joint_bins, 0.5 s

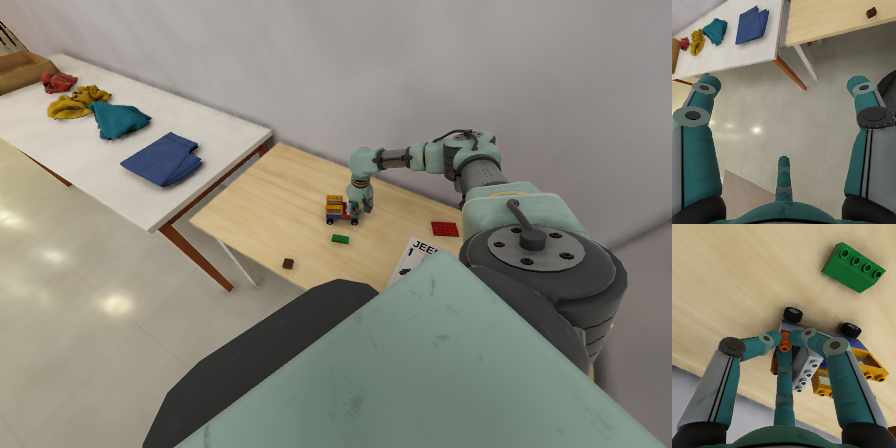R joints 60 55 -89 78 96 -75 10, 483 -421 73, 1 -3 -100, 79 62 -1, 10, tips 0 -12 146, 12 8 146, -11 7 146. L joints -30 68 74 122 -109 106 -142, 346 464 496, 66 -35 -66, -56 -82 -12, 142, tips 0 82 147, 71 -41 147, -71 -41 147. Torso joints 471. Base. Head -35 55. Camera 83 -41 756, 47 -33 -82, -57 -82 0

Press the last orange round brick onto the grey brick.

126 127 128 126 127 130 126 0 128 129 127 126 127 127 129 127 127 128 128 128 128 128 128 128 255 128 128 128 128 128 128 128 128 128 128 128 128 128 128 128
